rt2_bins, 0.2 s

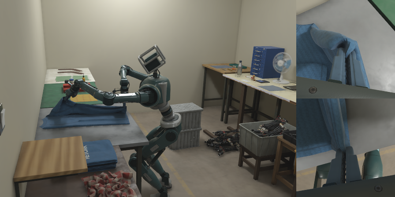R 279 64 865, -1 1 -100, 35 -93 -1, 4. L 726 225 950, 65 -23 -72, -34 -94 -2, 5. Base. Camera -256 2297 1639, 14 -95 -29, -99 -15 2

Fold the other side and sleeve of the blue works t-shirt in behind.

0 131 122 128 128 128 128 250 134 110 128 127 123 131 250 128 128 128
